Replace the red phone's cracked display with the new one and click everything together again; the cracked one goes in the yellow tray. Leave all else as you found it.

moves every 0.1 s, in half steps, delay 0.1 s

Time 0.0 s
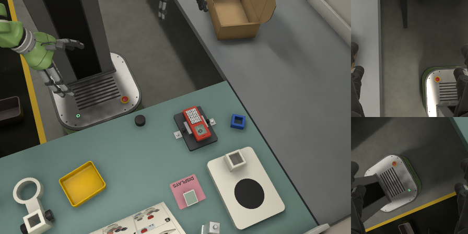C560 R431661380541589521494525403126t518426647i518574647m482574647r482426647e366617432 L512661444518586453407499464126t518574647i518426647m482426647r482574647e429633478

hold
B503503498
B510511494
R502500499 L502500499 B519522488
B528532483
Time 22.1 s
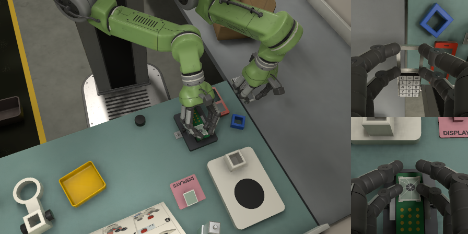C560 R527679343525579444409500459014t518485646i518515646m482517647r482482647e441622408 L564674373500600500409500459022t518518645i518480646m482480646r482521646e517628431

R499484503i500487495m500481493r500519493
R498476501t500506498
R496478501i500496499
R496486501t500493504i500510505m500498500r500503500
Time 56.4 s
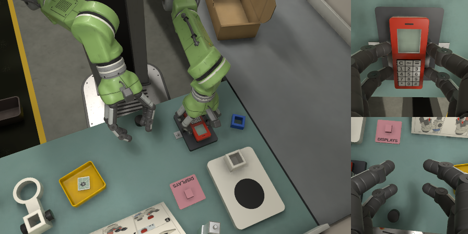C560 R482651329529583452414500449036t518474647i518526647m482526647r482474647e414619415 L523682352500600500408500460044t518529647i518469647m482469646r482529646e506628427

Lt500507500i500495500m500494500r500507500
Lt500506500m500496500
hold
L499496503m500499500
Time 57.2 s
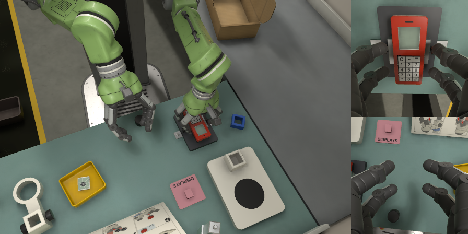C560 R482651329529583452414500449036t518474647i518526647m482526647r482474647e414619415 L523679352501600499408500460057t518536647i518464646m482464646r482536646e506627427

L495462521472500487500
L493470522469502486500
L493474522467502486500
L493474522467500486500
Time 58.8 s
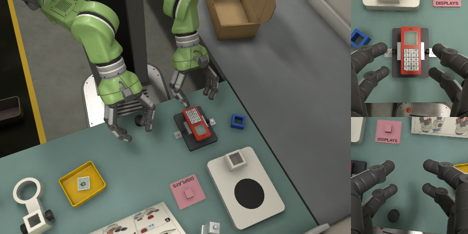C560 R482651329529583452414500449036t518474647i518526647m482526647r482474647e414619414 L521662360522582447408500461057t518537647i518464646m482463646r482536646e499633466

hold
hold
hold
hold
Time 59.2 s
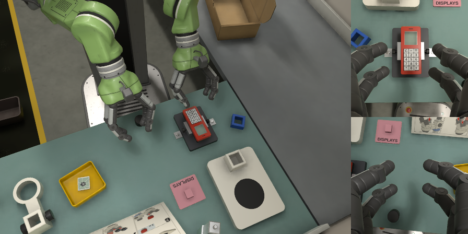C560 R482651329529583452414500449036t518474647i518526647m482526647r482474647e414619415 L521662360522582447408500461057t518537647i518464646m482463646r482536646e499633466

hold
hold
hold
hold
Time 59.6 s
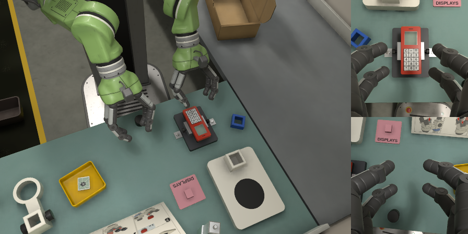C560 R482651329529583452414500449036t518474647i518526647m482526647r482474647e414619415 L521662360522582447408500461057t518537647i518464646m482463646r482536646e499633466

done
